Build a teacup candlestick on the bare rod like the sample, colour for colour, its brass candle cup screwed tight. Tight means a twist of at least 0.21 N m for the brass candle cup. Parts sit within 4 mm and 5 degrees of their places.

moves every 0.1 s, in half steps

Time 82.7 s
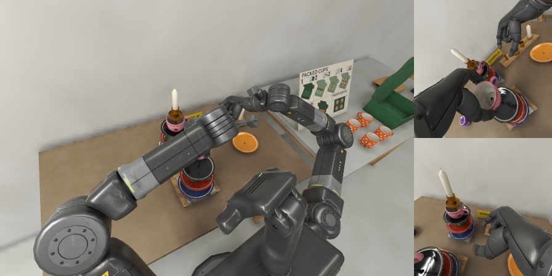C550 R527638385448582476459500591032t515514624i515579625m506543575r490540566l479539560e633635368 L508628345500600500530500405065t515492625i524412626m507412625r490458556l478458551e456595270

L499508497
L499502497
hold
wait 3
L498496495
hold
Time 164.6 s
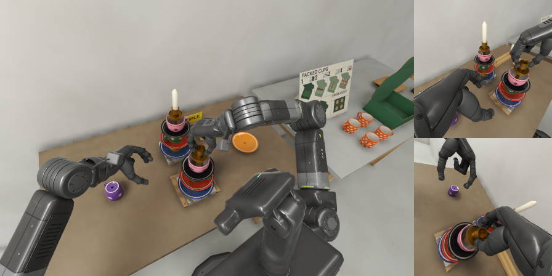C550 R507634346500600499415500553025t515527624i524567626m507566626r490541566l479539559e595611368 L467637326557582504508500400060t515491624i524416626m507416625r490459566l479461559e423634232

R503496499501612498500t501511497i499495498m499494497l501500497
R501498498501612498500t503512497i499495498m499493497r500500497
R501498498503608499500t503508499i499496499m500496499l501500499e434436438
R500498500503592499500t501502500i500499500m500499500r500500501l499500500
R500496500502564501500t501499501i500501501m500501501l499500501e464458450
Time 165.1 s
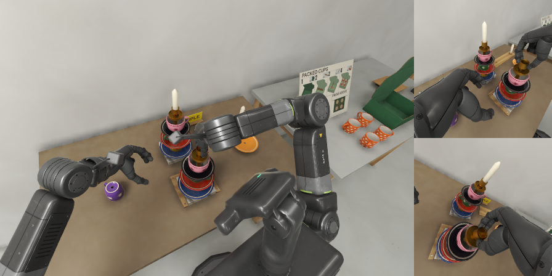C550 R508634346500600500490500599022t511527624i523566625m506564625r490540563l479539556e581595355 L467638326557582504508500400060t515491624i524416626m507416625r490459566l479461559e423634232

R500498500500516500500t502498500i500502500m500502500e500472471
R504498500500470500500t502498500i500503500m500503500
R504498500498428499500i500504500m500503500
R504498500498404499500t501496500i500505500m500507500
R503500499500394500500t501497500m500505500r500500501l501500501
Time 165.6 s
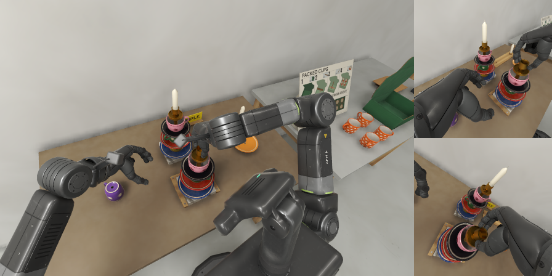C550 R507634346501600499461501592031t513524624i523570625m506569626r490540564l478539557e588597357 L467637326557582504508500400060t515491624i524416626m507416625r490459566l479461559e423634232

R503498499501392503500r500500502l501500502
R503498499499390502500t501499500
R504496500499388502500
R504498502500388500500
R502498501499394502500e501566531
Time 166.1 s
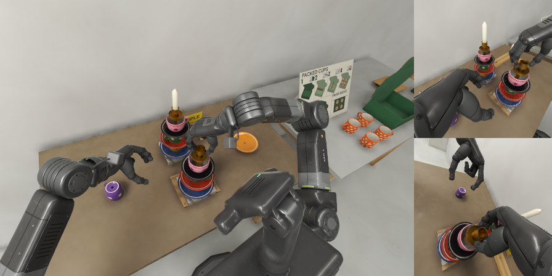C550 R507634346501600500402501521036t514522624i523573625m506572626r490540566l479539559e598615370 L467637326557582504508500400060t515491624i524416626m507416625r490459566l479461559e423634232

R501498498499418502500
R501496498501446503500e474544517
R503498499502472501500 Le500500504
R502500501e486520507
hold
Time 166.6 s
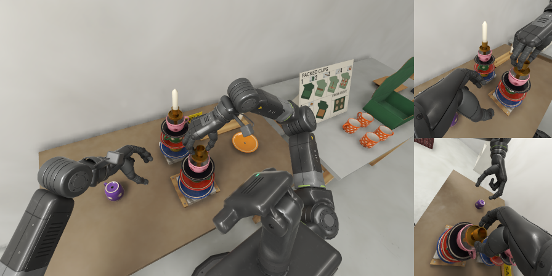C550 R507634346499600500402500478036t514522624i523573625m506572626r490540566l479539559e595624374 L467637326557582504508500400060t515491624i524416626m507416625r490459566l479461559e424634232

hold
hold
R502500501488502497500
R504498502476504495500
R503498504468506494500
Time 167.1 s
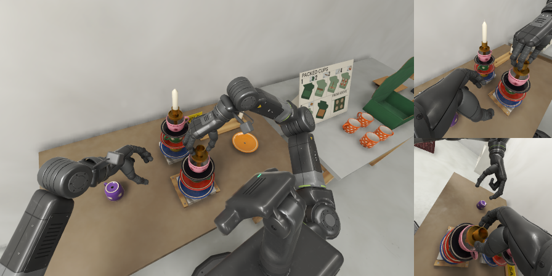C550 R507634345502600493402500479036t514522624i523573625m506572626r490540566l479539559e594626374 L467637326557582504508500400060t515491624i524416626m507416625r490459566l479461559e424634232

R502498505463508494500
R502500505461508493500
R501500507461506493500
R501500507461506493500
R502502505461506495500
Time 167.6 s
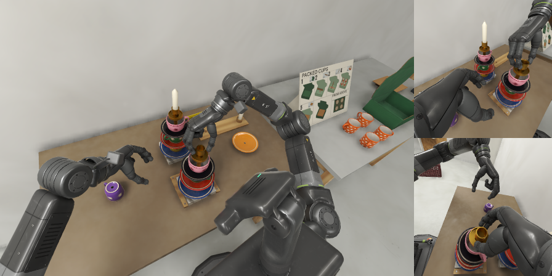C550 R507634346506592461401500485036t514522624i523573625m506572626r490540566l479539559e594632376 L467637326557582504508500400060t515491624i524416626m507416625r490459566l479461559e424634232

R504502506461508495500
R504502506461508495500
R502502505462508495500e506532505
R503502504461506497500
R503504504460506496500
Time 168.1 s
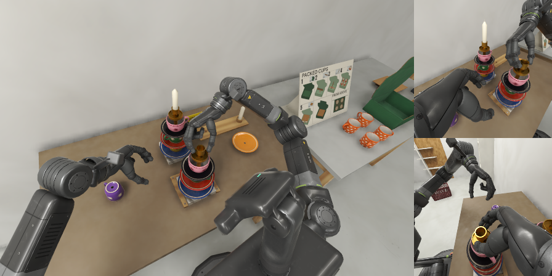C550 R508635346506573432400500491036t514522624i523573625m506572626r490540566l479539559e595641377 L467637326557582504508500400060t515491624i524416626m507416625r490459566l479461559e423634232

R503504504460506496500
R503504504461508497500
R503504504461508499500e517536501
R504504502461506499500
R504506502461506499500t501503500i500498500m500497500
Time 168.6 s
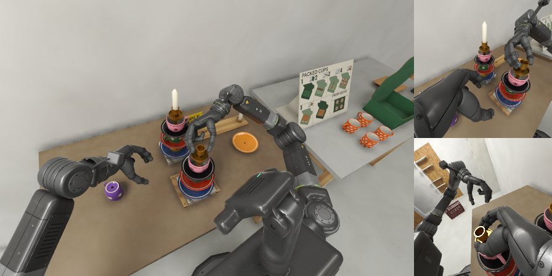C550 R508635347502546411400500497036t514522624i523573625m506572626r490540566l479539559e599650378 L467637326557582504508500400060t515491624i524416626m507416625r490459566l479461559e423634232

R502504501465506499500t501509500i500492500m500491500
R502504501470506499500t500512500i500489500m500488500
R503502499482504500500t500511500i500488500m500494500
Rt500505498i500498499m500497498
Rt502516494i499494497m500492495r500500497l500500498
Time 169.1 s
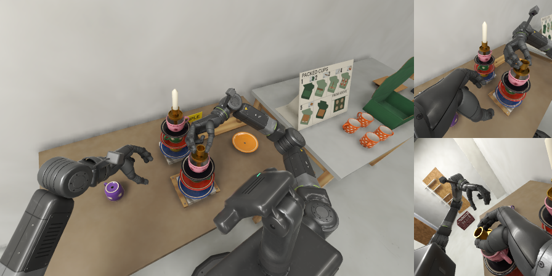C550 R507635347499526403400500501025t515528625i524567627m506568627r490540566l479539559e602657378 L467637326557582504508500400060t515491624i524416626m507416625r490459566l479461559e423634232

R504498497500498500500t503526489i498489495m500487493
Ri498487496m500486494l501500497
R503498499500502500500t503526490i498485495m499484494r500500497l501501497
R504498500500512500500
R507498499500522500500i498486496r500500497l500500498
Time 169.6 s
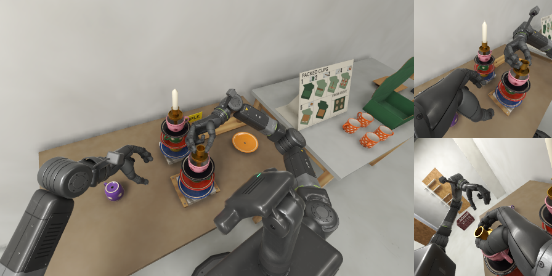C550 R508635347497526403400500504023t515529624i524567625m506567625r490541561l479540555e603658377 L467637326557582504508500400060t515491624i524416626m507416625r490459566l479461559e423634232

R510498498500530500500r500500497l500500498
R510498498500534500500
R510498498500536500500t503525491r499501497l500501498
R510498498500538500500e564480486
R508498497500538500500
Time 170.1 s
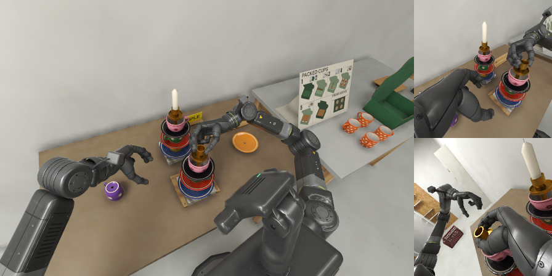C550 R508635347470526408405500531023t515530624i524567625m506568626r490541558l479540552e618656375 L467637326557582504508500400060t515491624i524416626m507416625r490459566l479461559e423634232

R508498497500538500500i498485495r500501499l500501499
R508498497500538500500
R508498497500538500500
R508500497501538498500r500501499
R509500495500538500500
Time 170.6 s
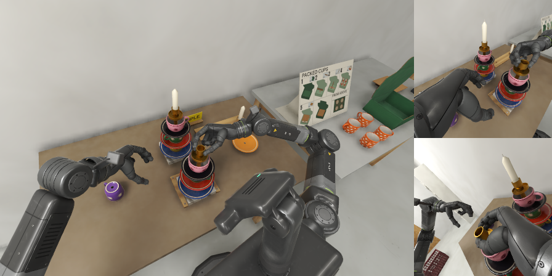C550 R508635346442526423420500560023t515530624i524567625m506568626r490542557l478541551e631648370 L467637326557582504508500400060t515491624i524416626m507416625r490459566l479461559e423634232

R509500495500534500500
R508498497500530500500t503519494i498489497m499487495
Rt501506498i499496499m500495498
R505498498500508500500t500499500i500501500m500500499
Rt500498500m500501500
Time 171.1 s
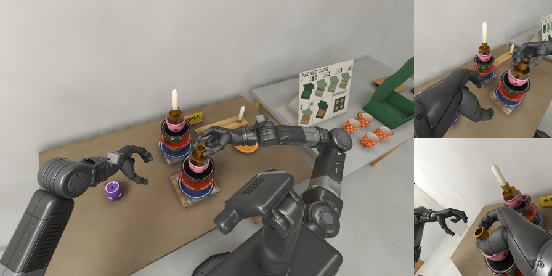C550 R509635346428526435433500574025t515529623i524569626m506570626r490543556l478541551e636642367 L467637326557582504508500400060t515491624i524416626m507416625r490459566l479461559e423634232

Rt500498500i500501499m500501499
Rt500498500i500501500m500501500
Rt500494500i500504499m500503499r500499502l500499501
Ri500504500l500499504
Rt500495501i500503500m500501500r500498506l500499503
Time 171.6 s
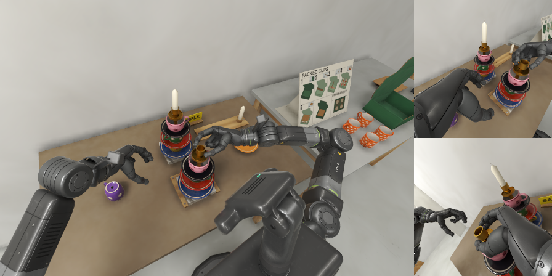C550 R509635346428526436434500575034t515524624i524573625m506573625r490542558l478541553e636642367 L467637326557582504508500400060t515491624i524416626m507416625r490459566l479461559e423634232

Ri500499501r500499504l501499506
R500498500i500498500m500499500
R499498502500490500500r500500502l501499504
R497500501500480500500r500500502l500500502
R496498503500472500500r500500502l500500501e481520513
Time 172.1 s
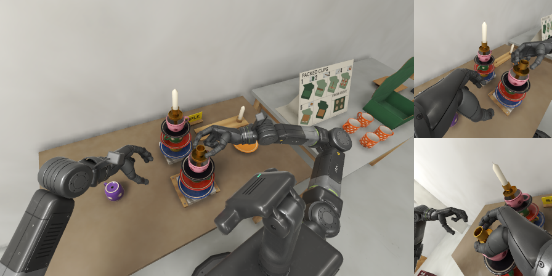C550 R509635346432526431429500570036t515521624i524572625m506573625r490540563l479539559e635643368 L467637326557582504508500400060t515491624i524416626m507416625r490459566l479461559e423634232

R496498503500468500500r500500502
R496496503502464501500r500500502
R496498500502462501500r500500502
R496498500500464500500
R496498500500464500500t500503500i500498500m500497500e447522519
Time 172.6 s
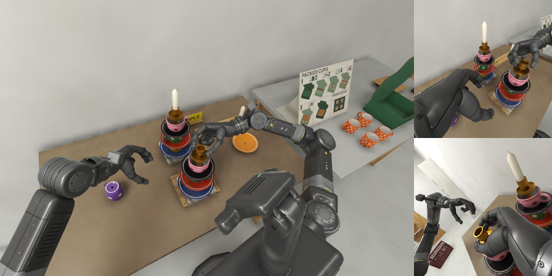C550 R508635347456526414411501546036t515521624i524572625m506573625r490540566l479539559e625651373 L467637326557582504508500400060t515491624i524416626m507416625r490459566l479461559e423634232

R497496501499468502500t500509500i500492500m500491500
R498496499501472503500t500512500i500489500m500488500
Rt500509500i500494501m500497500
R503498495500492500500t501505498i499498499m500497498r500500499
Rt502517494i498494497m499493495r500500497l500500498
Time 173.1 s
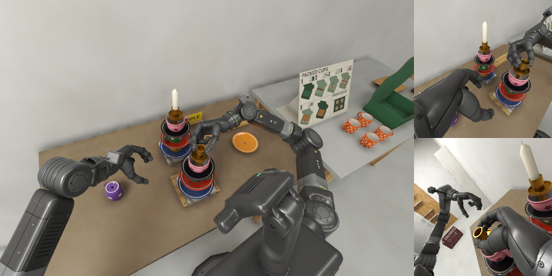C550 R508635347472526407404500529025t515528625i524568627m506568626r490540566l479539559e617654375 L467638326557582504508500400060t515491624i524416626m507416625r490459566l479461559e423634232

R503498495t503525490i498487495m499486494
Rr500500497l501500497
R502498496500502500500t503524491i498484496m500484495r500500497
R504498497500512500500l501501498
R504498495501522498500r500500497l500500498
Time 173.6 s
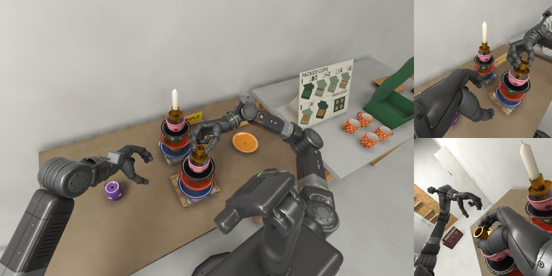C550 R508635347470525408405500531023t515530624i524567626m506568625r490540561l479540556e618654375 L467637326557582504508500400060t515491624i524416626m507416625r490459566l479461559e424634232

R507498494501530498500t503525490i498486495l500500498
R507498494500534500500r500500497l500500498
R507500494500536500500
R507500494500536500500t504524491i498485495r500501498l500501498
R507500494500536500500
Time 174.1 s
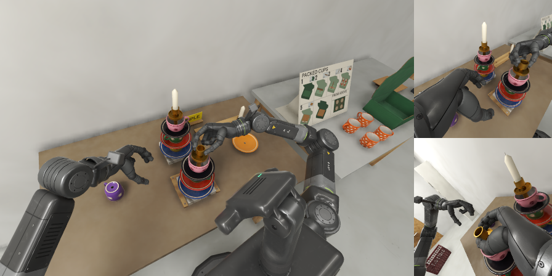C550 R509635347446526420417500556023t514530623i524568625m507568626r490540558l479540553e630648371 L467637326557582504508500400060t515491624i524416626m507416625r490459566l479461559e424634232

R507500494500536500500e540450477
R505500494500534500500m499484493r499501499l500501499
R505498494500528500500t502518494i499488496m499488495
R504498495500518500500t501506499i499496499m500496499r500500499
Rt500499500i499500500m501500500r501499501l500499501
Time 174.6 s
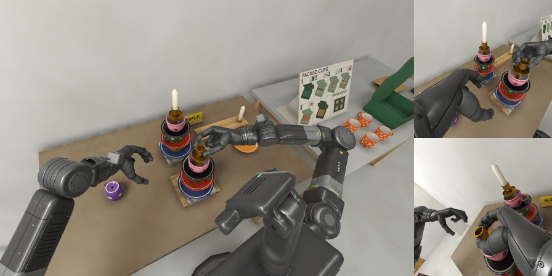C550 R509635346428526435433500574024t514530623i524569626m507569626r490542557l478542551e637639366 L467637326557582504508500400060t515491624i524416626m507416625r490459566l479461559e423634232

Rt500498500i499501500m500501500
Rt500498500i500502500m500501500
Rt500498500i500502500m499502500
Rt500495500i500504500m500503499r500500501l501500501
Ri500503500r499500503l501499504
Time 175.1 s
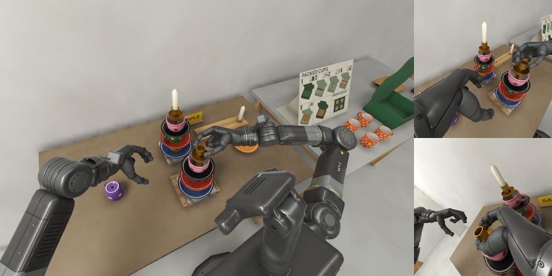C550 R509635346428526436434500575031t514526623i524572626m507572626r491541558l478540553e637639366 L467637326557582504508500400060t515491624i524416626m507416625r490459566l479461559e423634232

Rt500495501i500500499m500501499r499499504
Rt501497501i500498500r500498503l500499502
Rr500499503l500500502
Rl500500502
Rm500499500r500500502
Rr500500502l500500502
hold
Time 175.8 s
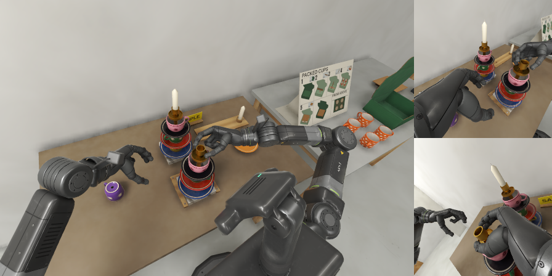C550 R509635346428526436434500575036t515521624i524572626m507572625r490539565l478539559e637639366 L467637326557582504508500400060t515491624i524416626m507416625r490459566l479461559e424634232

Rr500501501
Rr500501501
hold
R499498497
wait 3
R499498502500488500500
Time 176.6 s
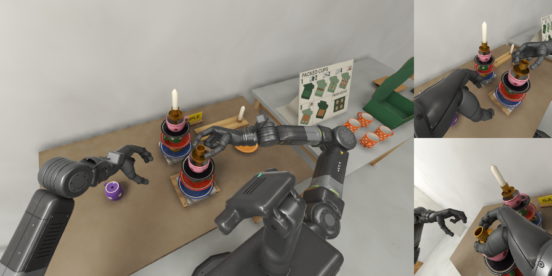C550 R509635346428526436434500575036t515521624i524572626m507572625r490540566l478539559e637639366 L467637326557582504508500400060t515491624i524416626m507416625r490459566l479461559e423634232

R496500505500476500500
R492498507500468500500
R494498504500462500500
R495496502502460501500
R496496500501458503500
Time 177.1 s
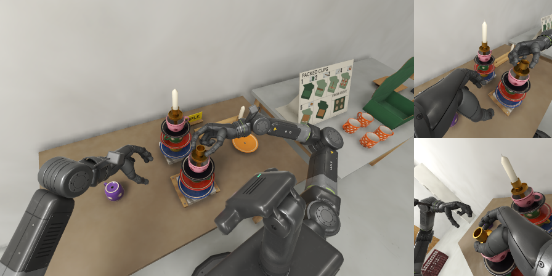C550 R508636347447526419416501555036t515521624i524572626m507572625r490540566l478539559e629646371 L467637326557582504508500400060t515491624i524416626m507416625r490459566l479461559e423634232

R496496500501458503500e445528523
R496498500500460500500
R496496500500460500500
R494496499500460500500t500503500i500496500m500497500
R496498500499464502500t500509500i500490500m500491500
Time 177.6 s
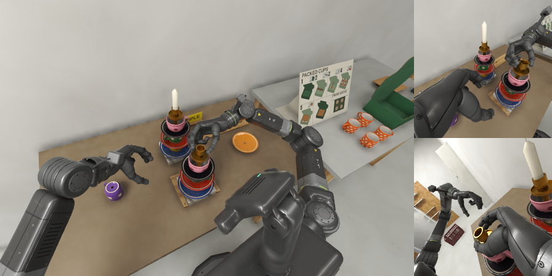C550 R508635347479526406402500522035t515522624i524571626m507572625r490540566l478539559e614652376 L467637326557582504508500400060t515491624i524416626m507416625r490459566l479461559e423634232

R496498498499470502500t500512500i500487500m500488500
R499498497500482500500t500511500i500493500m500489500
Rt500505498i499496498m499498498
Rt501517494i498492496m499494496r500501498l501500498
Rt503527490i498486495m499489494r500500497
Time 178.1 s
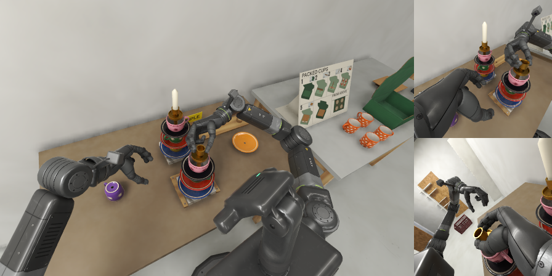C550 R507635347492525404400500508025t515526625i524565626m506566625r490540565l479539559e607653377 L467637326557582504508500400060t515491624i524416626m507416625r490459566l479461559e423634232

Rt503528489i498485495m499487494l501500497
Rt503528490i498484495m499486494r500500497
R503498499500512500500r500500497l500500498
R505498498500524500500l500500498
R508498497500534500500m500487495r499500497l500501498
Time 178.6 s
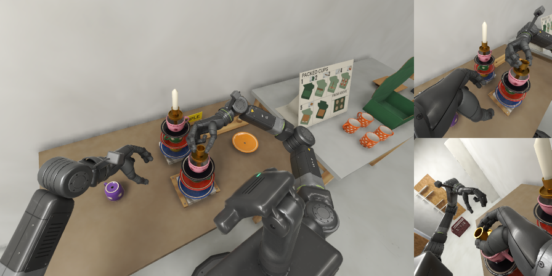C550 R507635347485526404401500515023t515527624i524565626m506566625r491540561l479539555e611653377 L467637326557582504508500400060t515491624i524416626m507416625r490459566l479461559e423634232

R508500497500538500500
R509500500500540500500m500486495r500501497l500501498
R509498500500542500500e565472480
R509500500500542500500
R511500501500542500500r500501499l500501498
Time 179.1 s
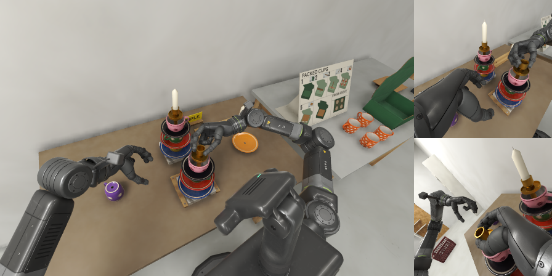C550 R508635346455526415412500547022t514529624i524565626m507566626r491541557l479541552e626648372 L467637326557582504508500400060t515491624i524416626m507416625r490459566l479461559e423634232

R510500502500542500500
R508498502500542500500
R510500502500538500500t504525491r499501499
R510500502500532500500
R509498504500520500500e516470485
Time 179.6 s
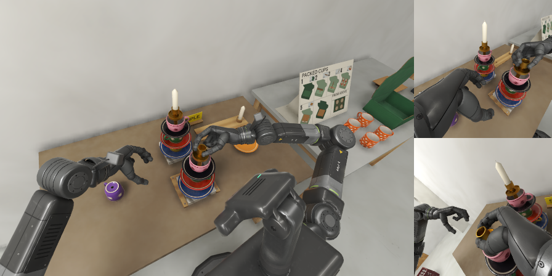C550 R508635345431526433430500572018t515530624i524562625m507565625r490542556l478542551e636637366 L467637326557582504508500400060t515491624i524416626m507416625r490459566l479461559e423634232

Re507486494
R504500506498504499500
hold
hold
hold
Rt501513496i499494498m499494497
